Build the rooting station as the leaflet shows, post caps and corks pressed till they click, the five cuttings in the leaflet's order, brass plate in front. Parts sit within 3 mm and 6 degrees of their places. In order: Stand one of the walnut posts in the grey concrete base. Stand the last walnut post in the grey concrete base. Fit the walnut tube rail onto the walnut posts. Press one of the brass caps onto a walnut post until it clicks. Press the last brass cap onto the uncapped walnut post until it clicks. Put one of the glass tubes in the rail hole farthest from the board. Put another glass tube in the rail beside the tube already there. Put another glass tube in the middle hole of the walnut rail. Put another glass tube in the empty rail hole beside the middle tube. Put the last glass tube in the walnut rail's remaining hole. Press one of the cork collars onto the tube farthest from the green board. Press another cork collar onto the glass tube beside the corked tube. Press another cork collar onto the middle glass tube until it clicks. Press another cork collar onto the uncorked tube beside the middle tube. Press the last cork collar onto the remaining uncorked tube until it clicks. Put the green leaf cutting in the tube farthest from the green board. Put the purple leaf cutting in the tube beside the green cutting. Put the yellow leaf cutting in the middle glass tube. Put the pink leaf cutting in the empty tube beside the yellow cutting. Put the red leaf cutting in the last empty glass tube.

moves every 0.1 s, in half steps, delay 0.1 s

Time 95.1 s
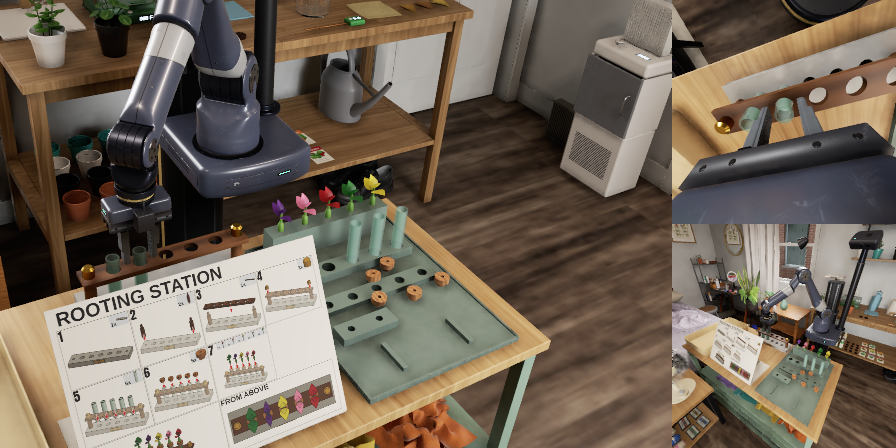C535 R432731539498600501584501554039e447621603

R500488502500500502500
R500474502
R500452502
R503432504
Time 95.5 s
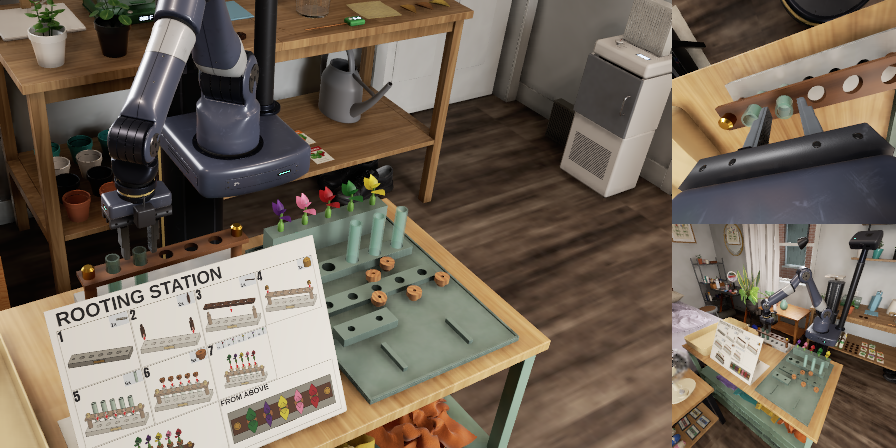C535 R432727539497600501584502554039e447620604

R514426510
R525428517
R541440528
R554454538
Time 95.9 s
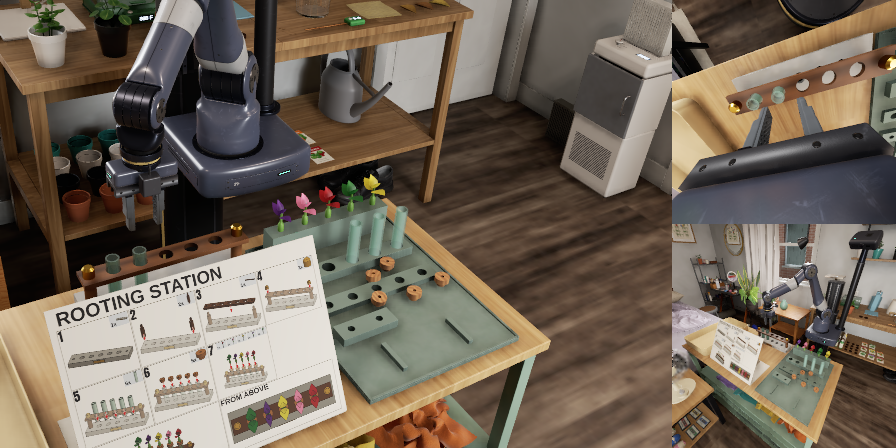C535 R435712541497600501584502554039e450615612

R568470548500500498500
R579484555
R586496558
R590506557
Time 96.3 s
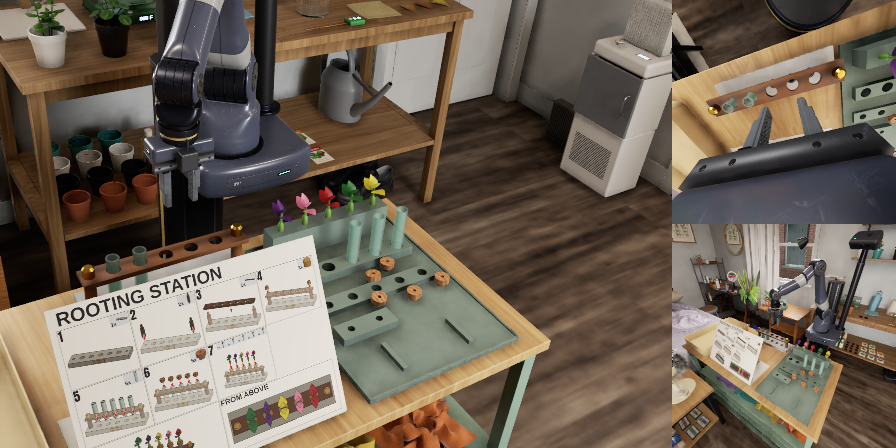C535 R451707552498600500584502554039e456609623

R591510555
R595510551
R598512544
R598512536
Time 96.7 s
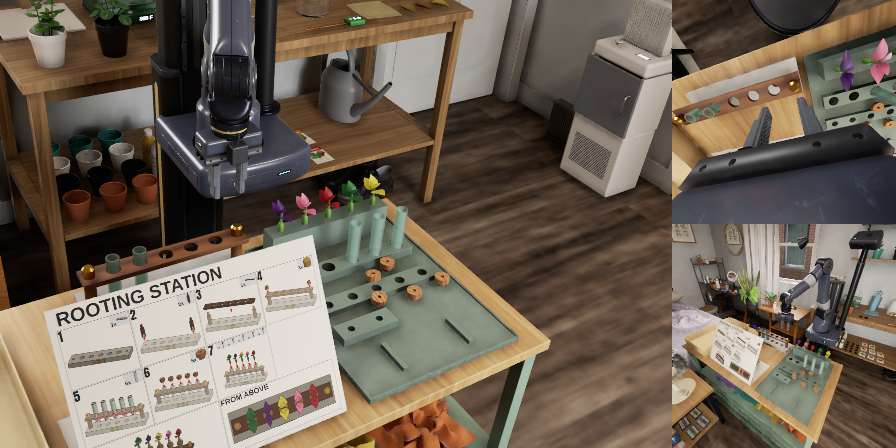C535 R471709564497600500584502554039e461606632

R599512530499500496500
R601512525
R604512517
R605512511
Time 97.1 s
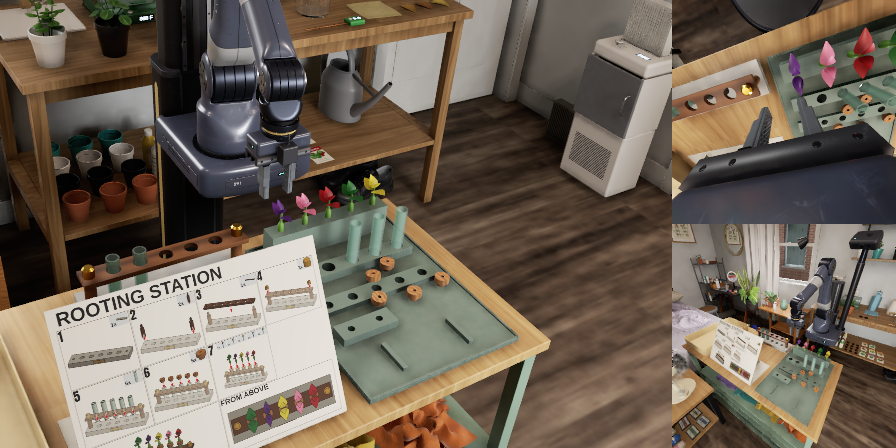C535 R493712570498600500584502554039e467606634

R606514506
R604514505
R598516504
R587520503
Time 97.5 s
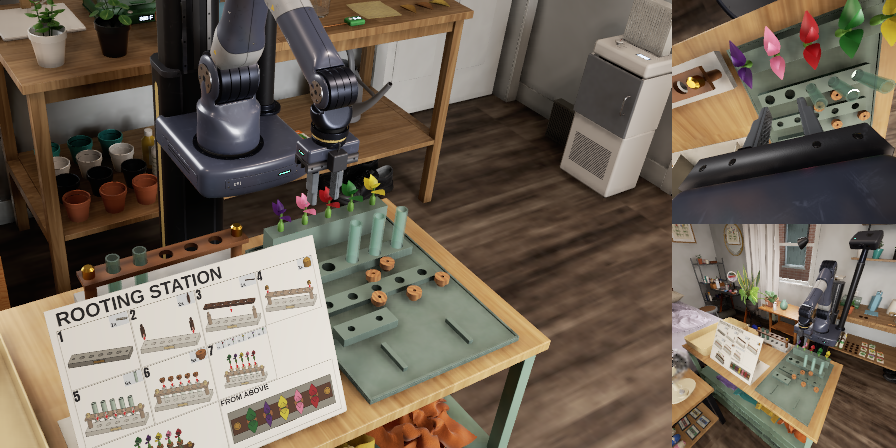C535 R515715571498600500584501554039e476608629

R569522502
R551524502
R531526501
R512526500500500498500
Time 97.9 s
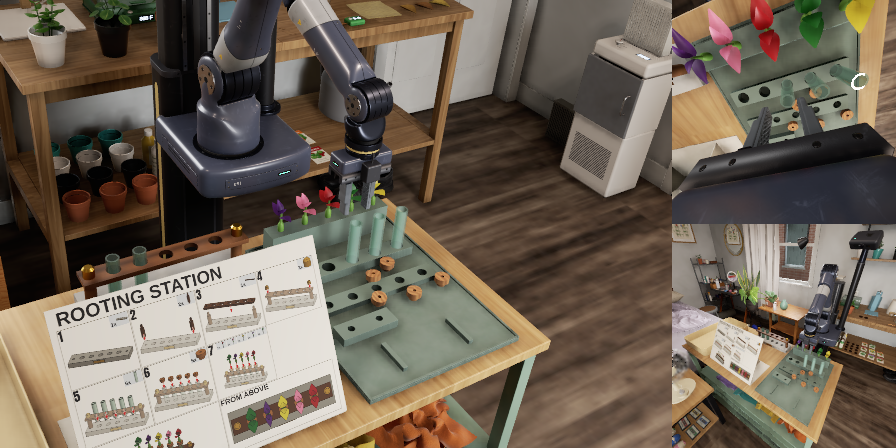C535 R529720572499600500584501554039e485613624

R502518500
hold
hold
hold
hold
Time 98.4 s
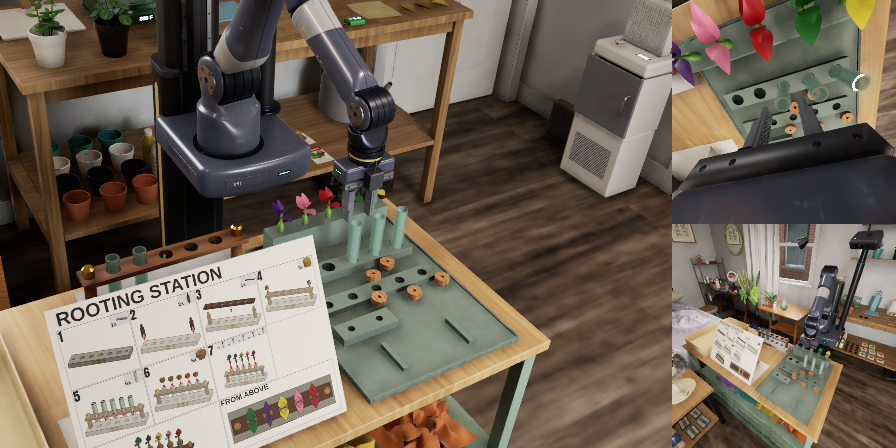C535 R530723572499600500584501554039e487614623

hold
R496498499
hold
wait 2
R498510500
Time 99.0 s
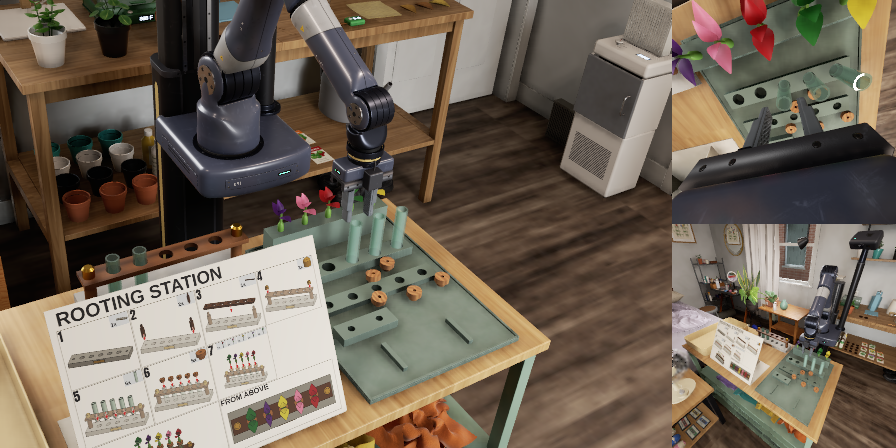C535 R530723571499600500584501554039e487614623

R496520499
R496526499
R498528500
R498524500
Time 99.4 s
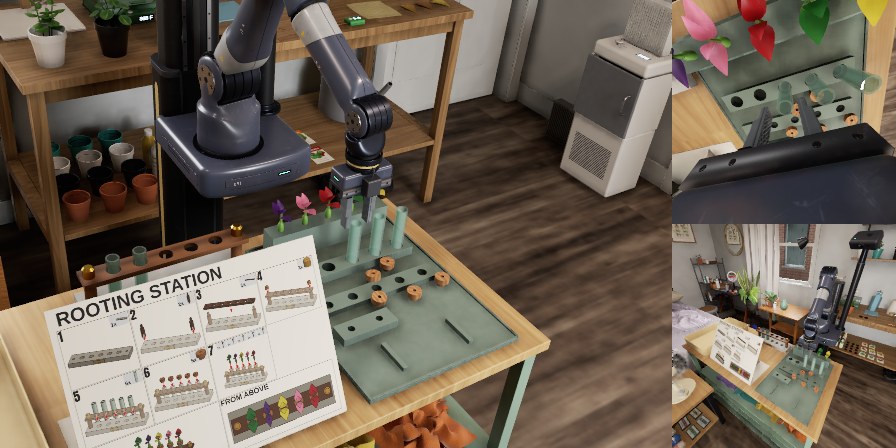C535 R529727571499600500584501554039e488615621

R498518500
hold
R498502502
hold
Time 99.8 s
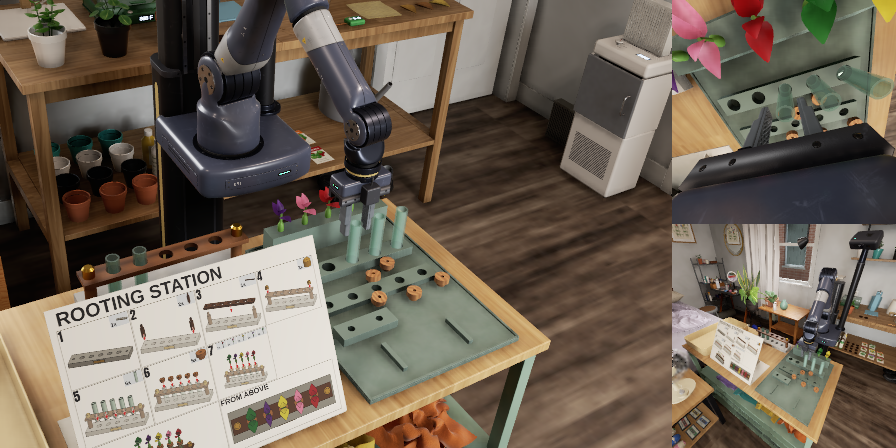C535 R529731571499600500584501554039e490617619

hold
R498498500500500500461
hold
hold
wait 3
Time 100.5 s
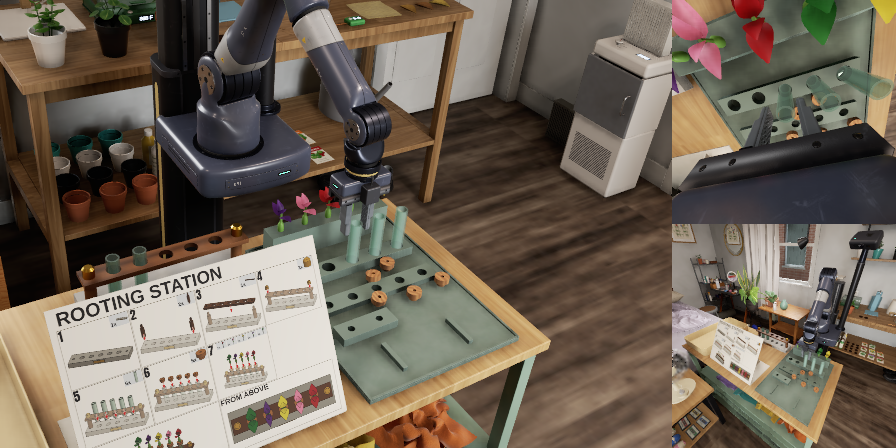C535 R529731571499600500584501554032e490617619

hold
hold
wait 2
R498482500
R498464500
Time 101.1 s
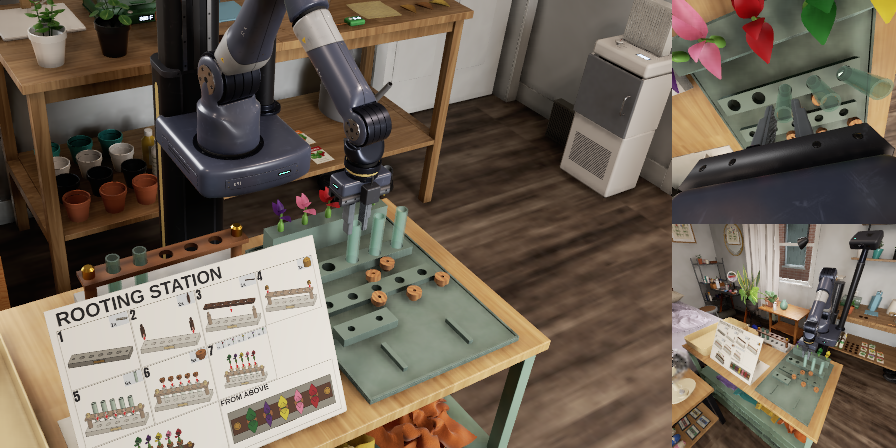C535 R529730571499600500584501554024e490617619

R496446499
R490436498
R473436494
R452442487
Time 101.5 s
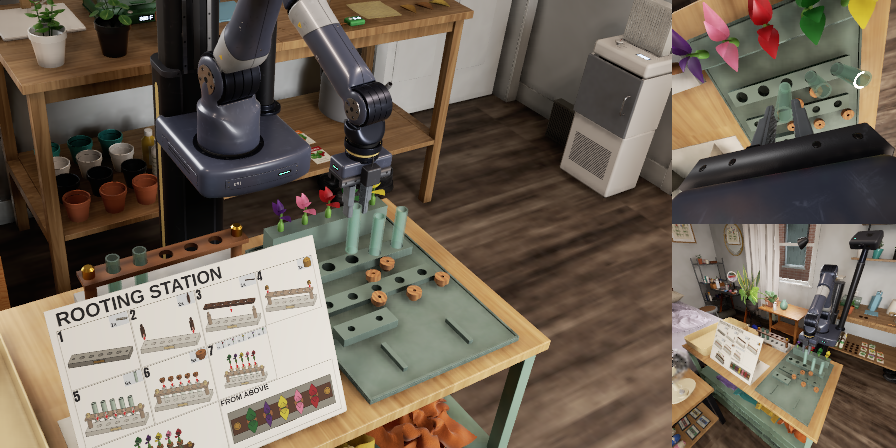C535 R528719571499600500584501554024e486613624

R426452479
R407458474
R396466469
R394474469
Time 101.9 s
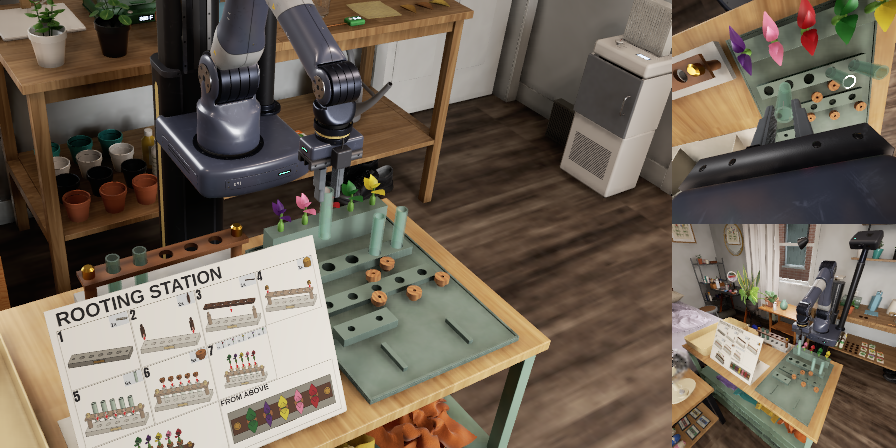C535 R511709566500600500584500554024e476609628

R394480469502500502500
R392482470
R392486468
R392488468
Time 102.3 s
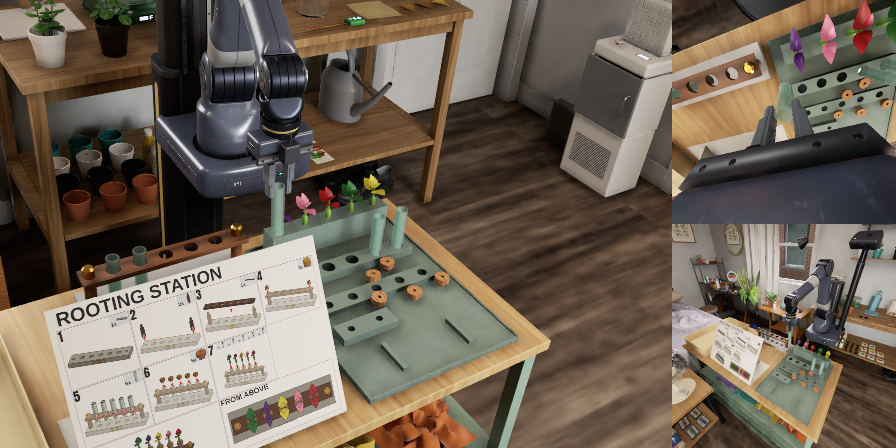C535 R489705559500600501584500554024e468607629

R392488468
R392488470500500502500
R392490470
R397494471
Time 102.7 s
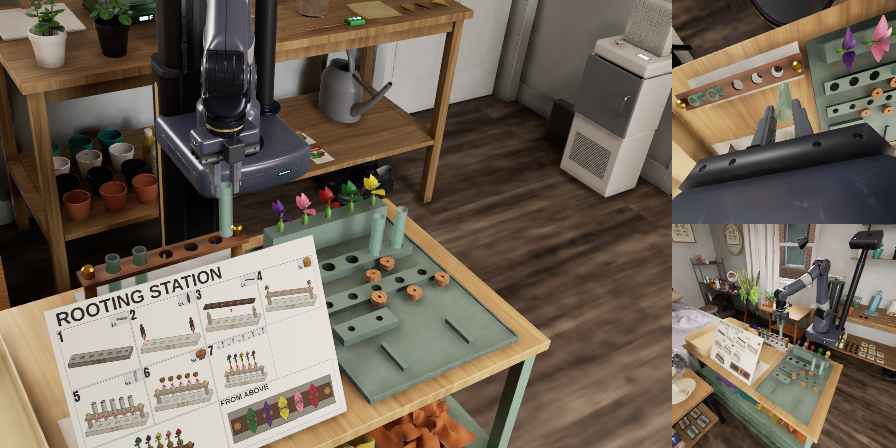C535 R465702552499600502584500554024e461607627

R407498472
R419502476500500502500
R437508483
R456514488
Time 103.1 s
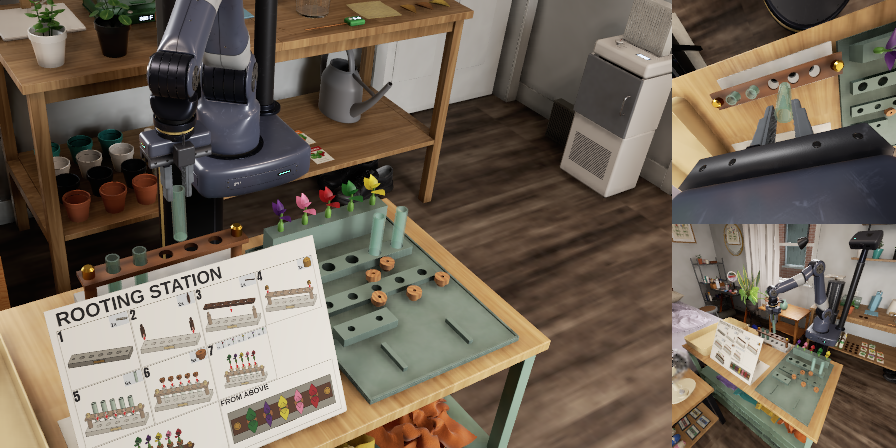C535 R446702547499600502584500554024e455609622

R477520493
R491522497
R498516500
hold
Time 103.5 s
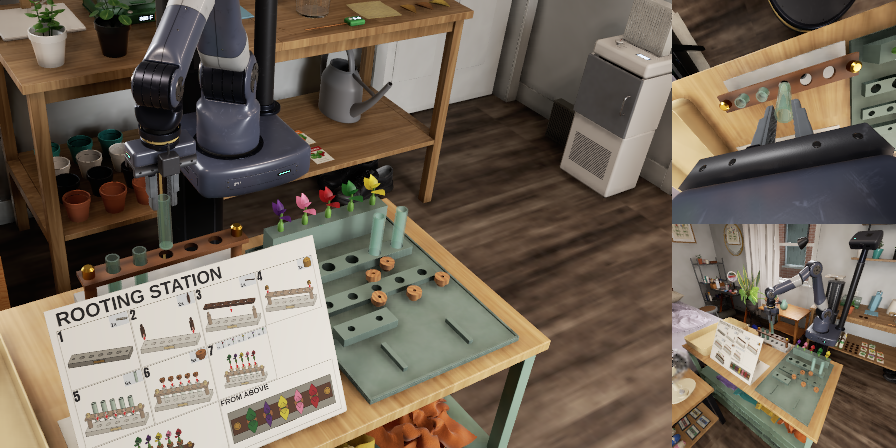C535 R442706545499600502584500554024e453611619

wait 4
R502500502
hold
R502498502
R500498502
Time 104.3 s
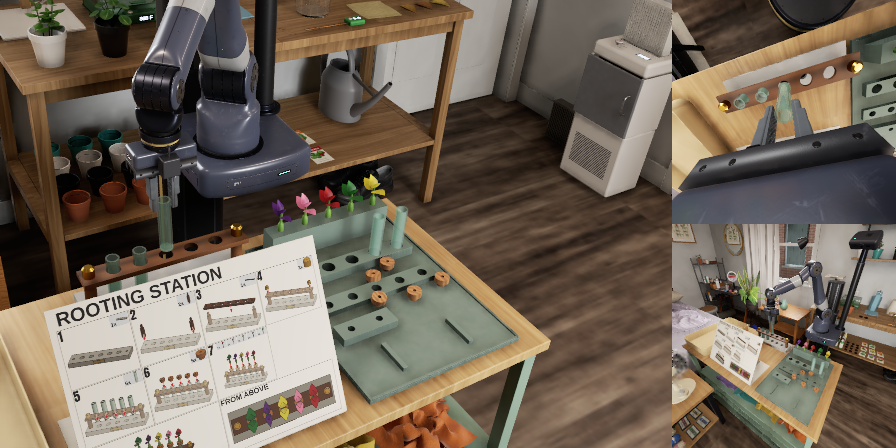C535 R442707545498600502584500554024e453611618

hold
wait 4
R500506500500500502500
R500514498499500504500
R500518498
